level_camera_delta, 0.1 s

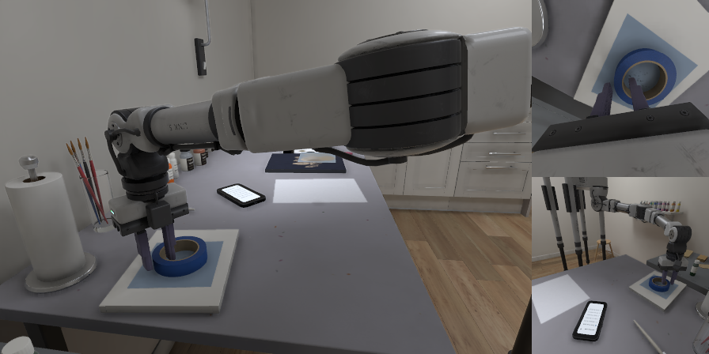R -198 302 454, -1 100 1, 75 0 66, 30. Camera 343, -1 33 94, 100 4 0

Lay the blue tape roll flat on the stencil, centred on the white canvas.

R500495500500500500503
